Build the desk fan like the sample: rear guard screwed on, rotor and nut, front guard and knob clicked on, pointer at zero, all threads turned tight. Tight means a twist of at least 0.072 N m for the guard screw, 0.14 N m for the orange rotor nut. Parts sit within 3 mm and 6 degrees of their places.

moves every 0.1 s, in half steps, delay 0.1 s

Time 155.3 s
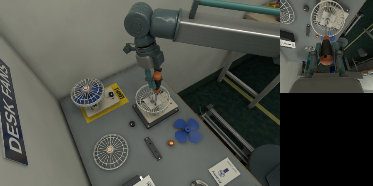C555 R510614346519596482570499571032e523562351

R507506503502642498500
R508506502500644498500
R508506500500646498500
R506506499500646498500
R507506497500646498500
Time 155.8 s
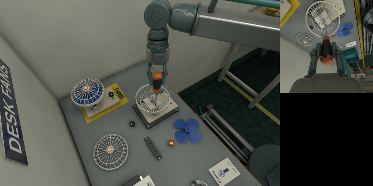C555 R511614347494597475596499471032e537562355

R507506495500646500500
R505506495500646500500
R503506493500646500500
R502506492500646500500
R502506492500646500500
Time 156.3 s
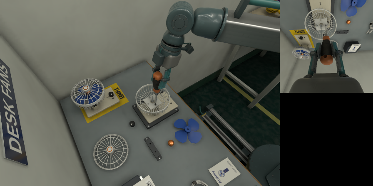C555 R513614345476597492526499404032e550562346

R500506492500646500500
R497506493500646500500
R495506493500646500500
R495508493500646500500
R493508495500646500500
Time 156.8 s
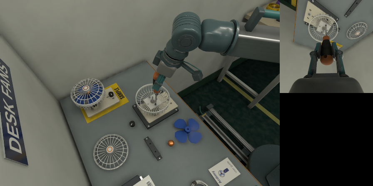C555 R512614344479597514441499420032e549562332

R493508497502646500500
R493506497502646500500
R492506498502648500500
R492506500502646500500
R491506502502646500500
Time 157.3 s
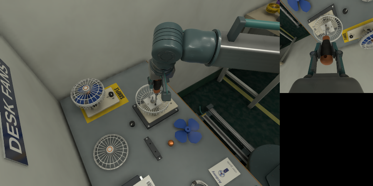C555 R511615343501597525400499508032e535562326

R491506504502646500500
R493504505502646500500
R493504507502646500500
R495504507502646500500
R495504507502638498500
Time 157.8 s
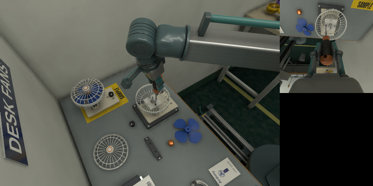C555 R510615344522597512453500588032e521562334

R497504506502602498500
hold
hold
hold
hold
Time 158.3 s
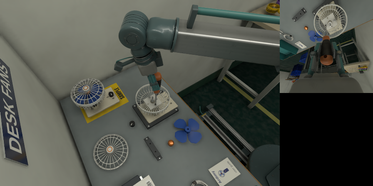C555 R509615345526596502496499600032e519562340

R500504502500502500500
hold
hold
hold
R500494500502496500500
R500488500502484500500
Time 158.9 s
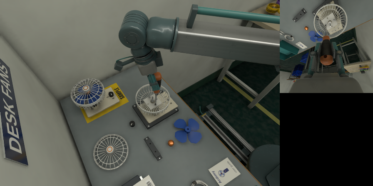C555 R509615345526596502497499600032e519562340

R502486498500446502500
R503488496500406502500
R505494493500374500500
R504498491500360500500
R505498493500354500500
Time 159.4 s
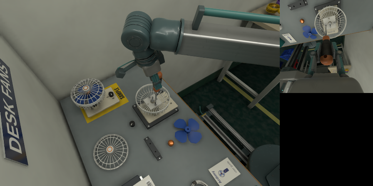C555 R510613344521597514448499585032e523561332

R507498495500354500500
R509500498500352500500
R509500498502352500500
R508500500500352500500
R508500502500352500500
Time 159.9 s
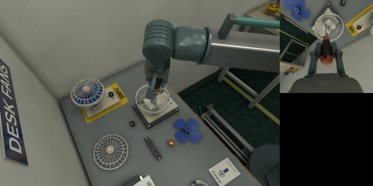C555 R511613343499597525400499500032e538561326

R507500503500352500500
R507500505500352502500
R505498507500352502500
R504498509500352502500
R502500509502352502500
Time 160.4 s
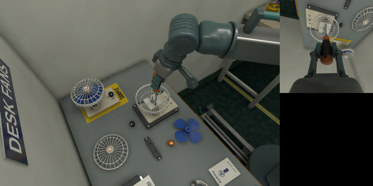C555 R512613344478597511449498414032e550561335

R500500508502352502500
R498500508500352502500
R498500508500352500500
R497500507500352500500
R495500507500352502500
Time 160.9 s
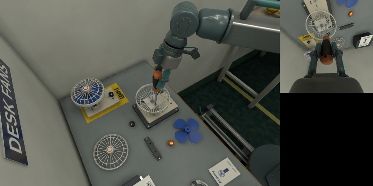C555 R512613346478597487547498412032e548561349

R493498505498352502500
R491498502498350502500
R492500500500350500500
R492502500500358500500
R496508501500398500500
